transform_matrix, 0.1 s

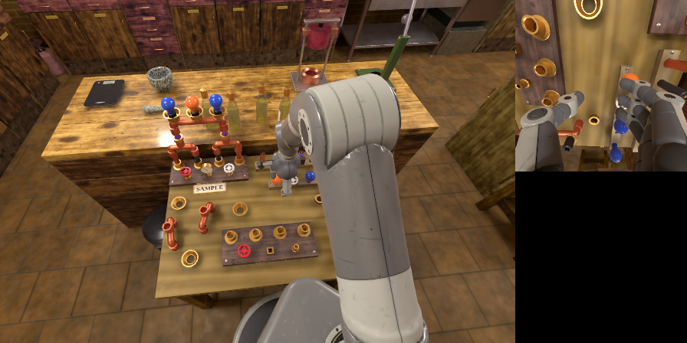R 463 371 144, 0 0 -100, 79 62 0, 59, tips 0 -42 176, 30 40 178, 0 40 178, -30 40 178. Base. Head 32 55. Camera 1 195 922, 48 30 -82, 53 -85 0
matrix: -0.617 0.787 0.003 0.463 0.787 0.617 0.000 0.371 -0.001 0.002 -1.000 0.144; gripper: 0.059; thumb: 0.000 -0.042 0.176; index: 0.030 0.040 0.178; middle: 0.000 0.040 0.178; ring: -0.030 0.040 0.178
base: 0.000 0.000 0.000
head: 0.563 0.965

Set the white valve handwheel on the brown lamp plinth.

matrix: -0.617 0.787 0.007 0.512 0.787 0.617 0.002 0.366 -0.003 0.006 -1.000 0.137; thumb: 0.000 -0.043 0.176; ring: -0.030 0.039 0.178
head: 0.561 0.965
